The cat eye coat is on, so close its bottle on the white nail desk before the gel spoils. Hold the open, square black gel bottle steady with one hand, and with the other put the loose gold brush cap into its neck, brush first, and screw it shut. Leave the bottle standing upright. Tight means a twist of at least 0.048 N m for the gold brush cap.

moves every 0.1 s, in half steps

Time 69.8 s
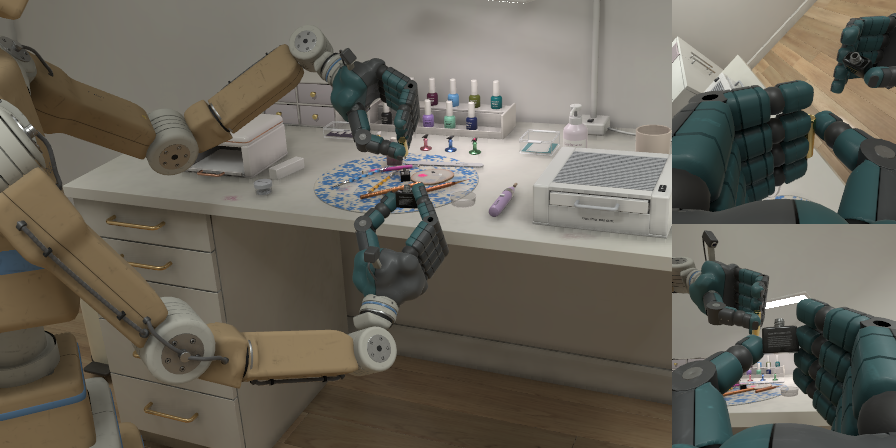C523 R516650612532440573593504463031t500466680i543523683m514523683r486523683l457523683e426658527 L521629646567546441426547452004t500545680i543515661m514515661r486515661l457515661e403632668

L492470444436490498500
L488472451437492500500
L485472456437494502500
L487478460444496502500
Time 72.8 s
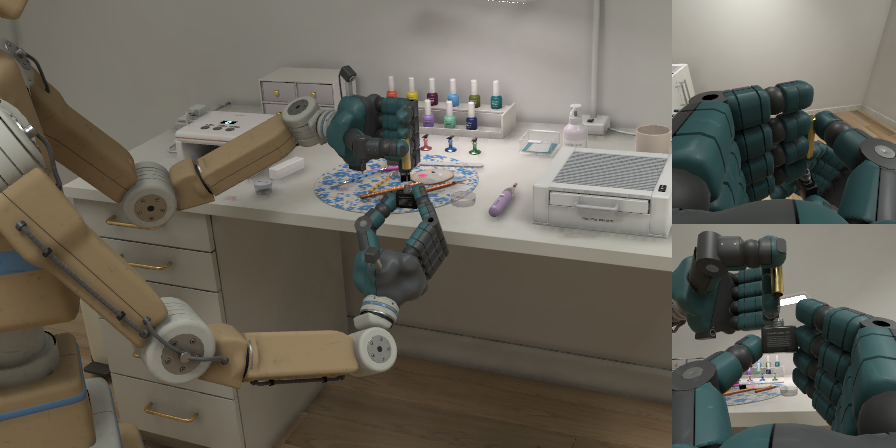C523 R516650611532440573593504463031t500465680i543522683m514522683r486522683l457522683e426658527 L520626621572498431431494428004t500545680i543515661m514515661r486515661l457515661e394650651

L497504497
L497500499500500500500
hold
hold
L499498496
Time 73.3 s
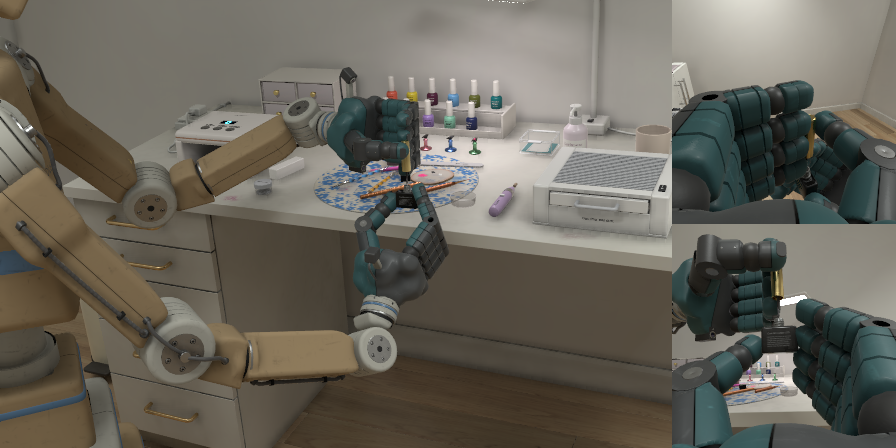C523 R516650611532440573593504463031t500465680i543522683m514522683r486522683l457522683e426658527 L520627621572498430430494428004t500545680i543515661m514515661r486515661l457515661e394650651

L498502494
L499506496
L497510497
L497510497
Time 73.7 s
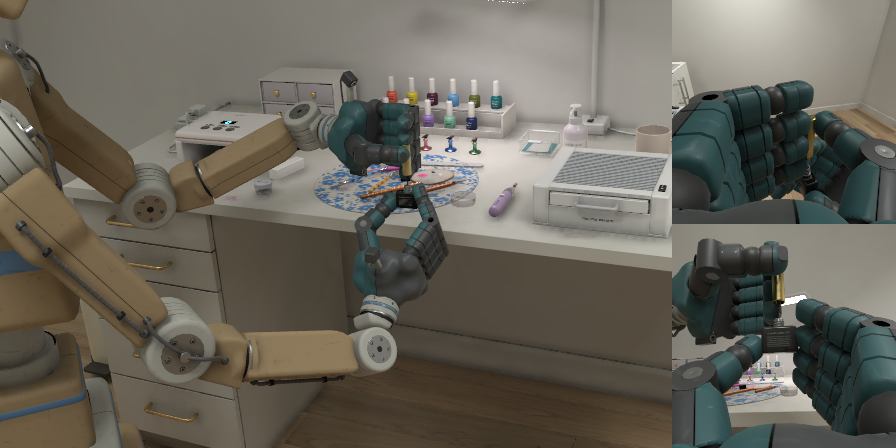C523 R516650611532440573593504463031t500465680i543522683m514522683r486522683l457522683e426658527 L520628620572498430430494428004t500545680i543515661m514515661r486515661l457515661e394651650

L497510499
L497510499
L497512497
L499508496
